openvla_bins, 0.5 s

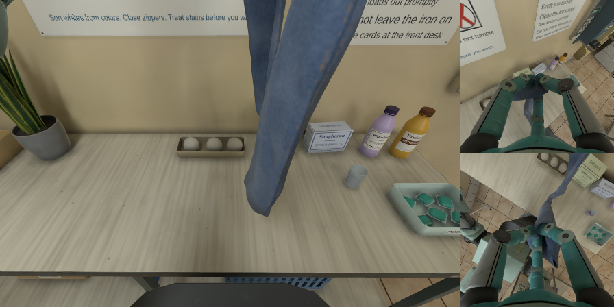R 92 -240 122, -25 54 80, 97 17 19, 2, tips 0 -11 145, 9 1 147, -6 4 147. L 92 -395 296, 57 0 82, 79 -27 -55, 1, tips 0 5 146, 4 -7 146, -12 -5 144. Base. Head 0 42. Camera 1449, 0 -74 -67

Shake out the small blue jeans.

128 128 128 128 128 128 70 128 128 128 128 128 128 128 128 128 128 128 128 128 128 128 65 128 128 128 128 128 128 128 128 128 128 48 128 128 128
